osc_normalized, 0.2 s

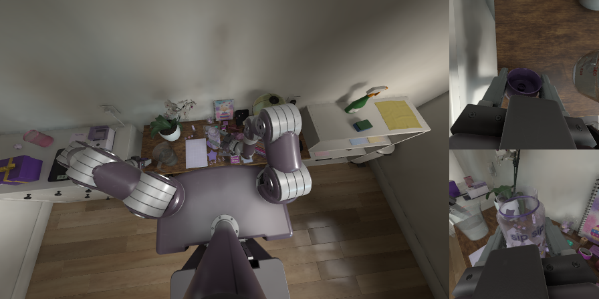R 413 11 934, 62 77 -15, 79 -62 3, 66. L 351 479 802, 49 -9 -87, -20 -98 -2, 56. Camera -1 -4 1731, 37 -4 -93, -11 -99 0

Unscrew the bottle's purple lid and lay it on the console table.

[0.000, 0.000, 0.000, 0.000, 0.000, 0.000, -0.20, -0.001, 0.003, -0.025, 0.000, 0.000, 0.000, 0.02]
